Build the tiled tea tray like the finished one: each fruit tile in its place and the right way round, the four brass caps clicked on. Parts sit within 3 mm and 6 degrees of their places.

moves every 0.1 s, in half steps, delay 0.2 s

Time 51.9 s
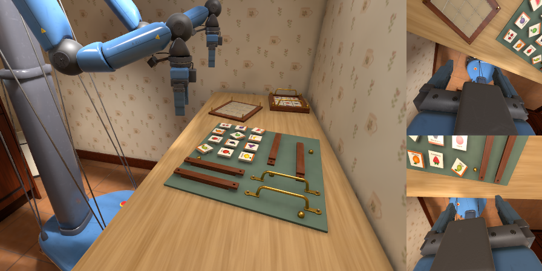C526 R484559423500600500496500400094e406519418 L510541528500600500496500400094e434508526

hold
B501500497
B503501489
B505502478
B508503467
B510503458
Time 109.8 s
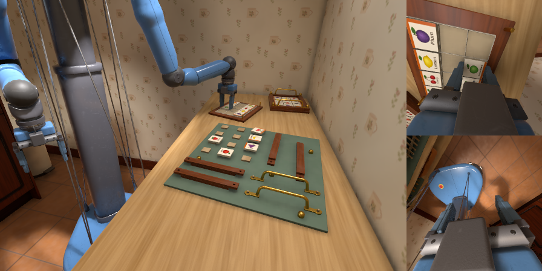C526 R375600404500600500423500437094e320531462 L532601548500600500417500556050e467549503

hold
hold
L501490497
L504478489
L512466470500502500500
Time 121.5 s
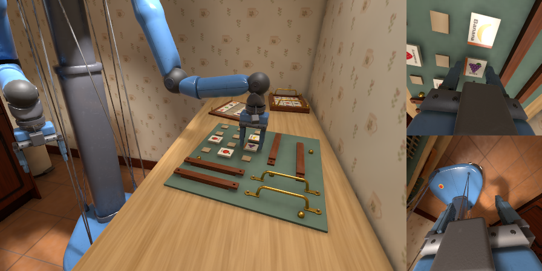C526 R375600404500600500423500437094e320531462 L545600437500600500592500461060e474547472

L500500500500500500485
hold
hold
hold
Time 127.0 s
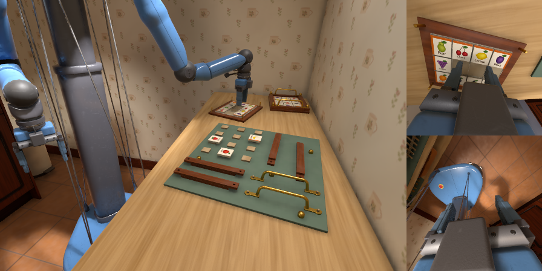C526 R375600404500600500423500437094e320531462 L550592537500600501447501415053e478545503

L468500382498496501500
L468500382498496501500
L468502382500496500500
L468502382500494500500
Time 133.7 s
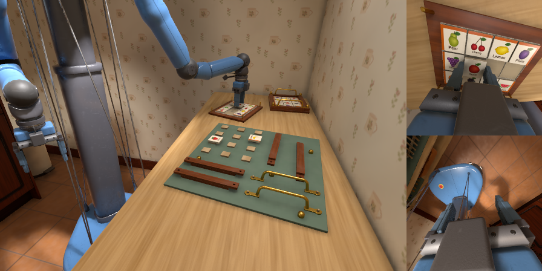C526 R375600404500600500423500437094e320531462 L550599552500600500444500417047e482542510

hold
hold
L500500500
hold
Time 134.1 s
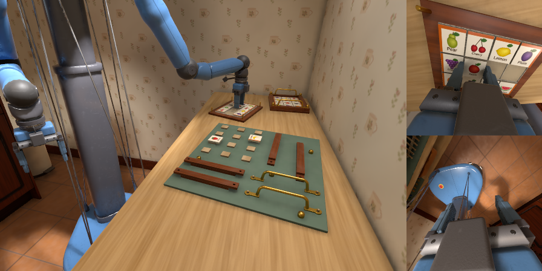C526 R375600404500600500423500437094e320531462 L550600552500600500444500417048e482542510

hold
hold
L497488495500502500500
L495474485500506500500
L485464460500516500500
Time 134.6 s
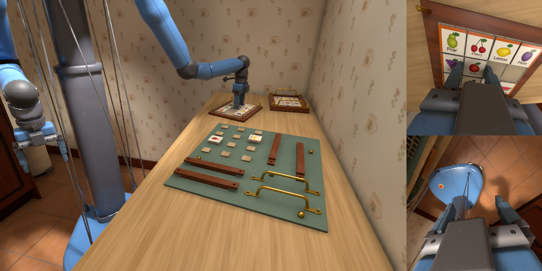C526 R375600404500600500423500437094e320531462 L550600552500600500444500417053e482542510

L474462433500528500500
L464476406500538500500
L459490391498544501504
L457498383498546501500
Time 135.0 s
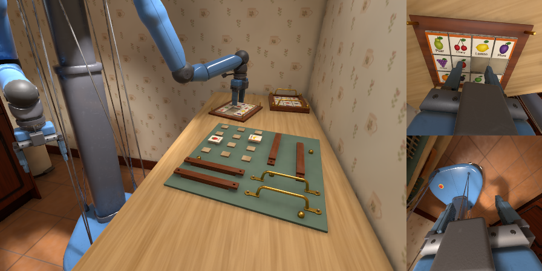C526 R375600404500600500423500437094e320531462 L546593541500600500432500427053e477545505

L456500381500548500506
L454502382500548500500
L455502384498548501500
L456502381498548501500
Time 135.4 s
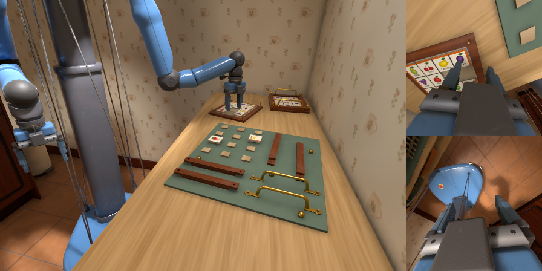C526 R375600404500600500423500437094e320531462 L536592516500600501411501455059e464551493

L456502381498548501500
L456500381498548501500
L457500383498548501500
L454502382498548501500
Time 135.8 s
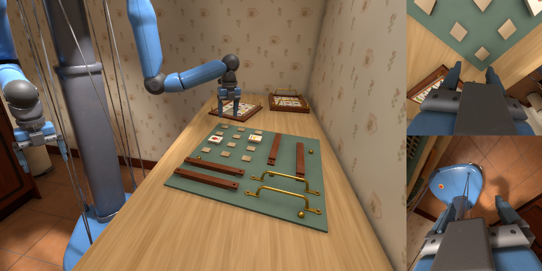C526 R375600404500600500423500437094e320531462 L527592490500600501401500489059e451553487

L455502384498546501500
L459500391498544501500
L466500406498538501500
L474502433498528501500
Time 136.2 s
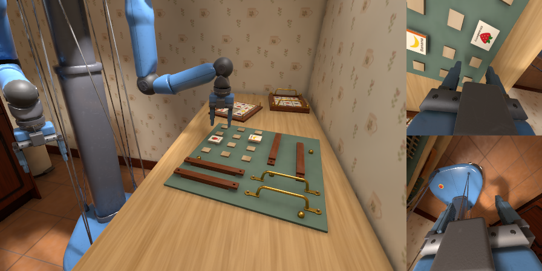C526 R375600404500600500423500437094e320531462 L517592465500600501403500524059e443553487

L485502459498516501500
L493500481498508501500
L499500494
hold
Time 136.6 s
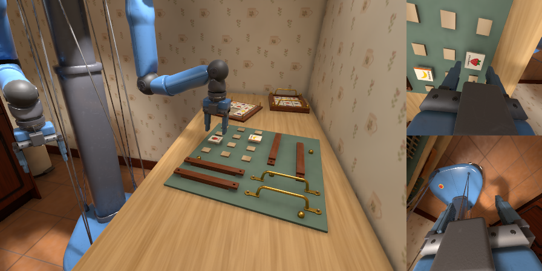C526 R375600404500600500423500437094e320531462 L513592452500600500409500541059e443553487

hold
L500512500
L500524500
L501532502
L499530503
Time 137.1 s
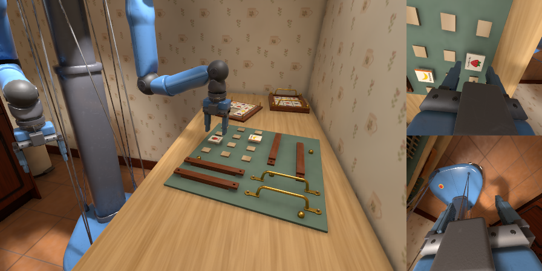C526 R375600404500600500423500437094e320531462 L513593452500600500409500542059e443553487

L498522501
L500514500
hold
hold
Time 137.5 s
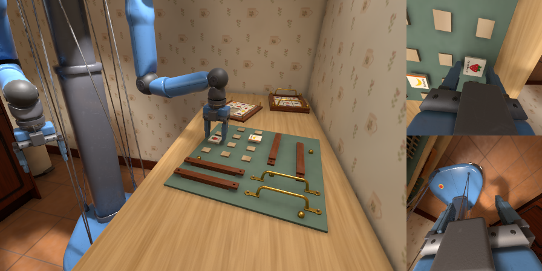C526 R375600404500600500423500437094e320531462 L513600452500600500409500542059e442553488

L500500500500500500485
L500500500
hold
hold
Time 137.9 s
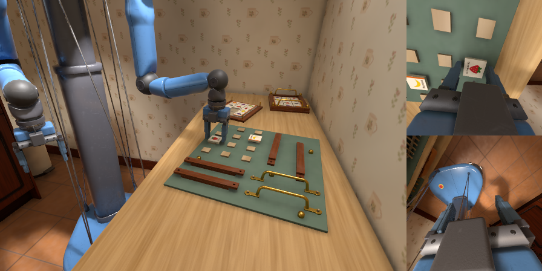C526 R375600404500600500423500437094e320531462 L513601452500600500409500542059e442553488

hold
hold
L501488502500496500500
L503474510500490500500
L509462527500474500500
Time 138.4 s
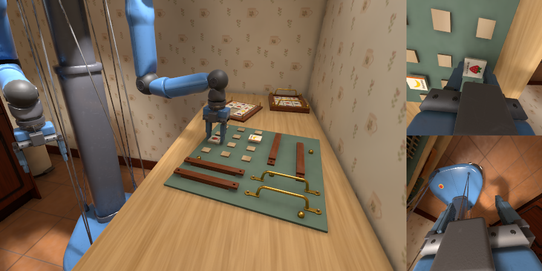C526 R375600404500600500423500437094e320531462 L513601452500600500409500542047e442553488

L515458546500456500500
L522468565500440500500
L526484576500428500500
L528494582502420499500
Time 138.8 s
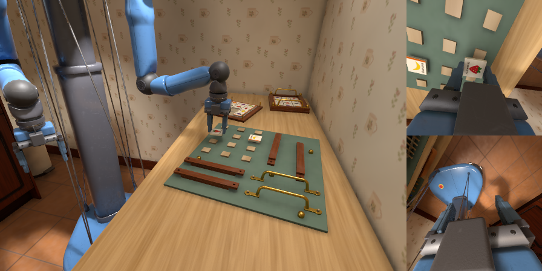C526 R375600404500600500423500437094e320531462 L514594456500600500404500528047e443553487

L529498584503418501500
L530500585501418502500
L530500585500418500500
L527500585502418499500
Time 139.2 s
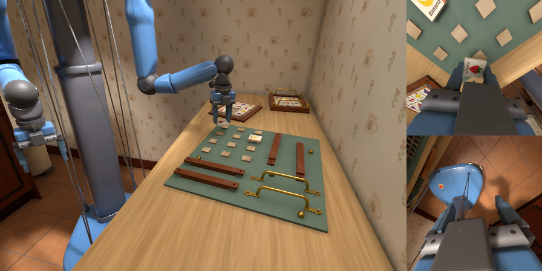C526 R375600404500600500423500437094e320531462 L520591475500600500406500466047e444553487

L529500584502418499500
L530500585502418499500
L530500585500420500500
L529500584500420500500
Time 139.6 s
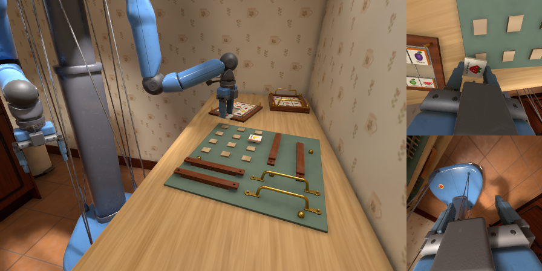C526 R375600404500600500423500437094e320531462 L527591494500600499444499417047e450553487

L529500584503418501500
L527500585503418501500
L527500585500420500500
L529502584500420500500
